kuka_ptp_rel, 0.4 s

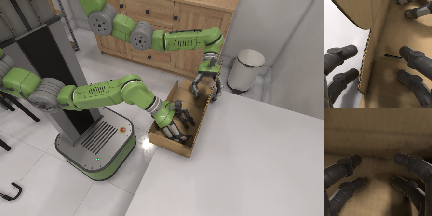R joints -26 -13 55 66 9 -69 121, 629 30 810, 75 20 -63, 26 -97 0, 39, tips 18 -28 146, 18 28 146, -18 28 147, -18 -28 147. L joints 24 15 43 42 96 -118 44, 625 214 819, 32 -76 -56, -93 -36 -4, 54, tips 18 35 147, 18 -35 147, -18 -35 146, -18 36 147. Torso joints 581. Base. Camera 716 -317 1383, -30 53 -79, 86 52 2

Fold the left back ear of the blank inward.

R: PTP_REL {A1 -0.03, A2 0.12, A3 -0.10, A4 -0.12, A5 -0.07, A6 0.13, A7 0.01}
R: GRIP(39.9)
L: PTP_REL {A1 1.50, A2 -7.32, A3 7.03, A4 4.02, A5 -2.19, A6 -4.21, A7 7.48}
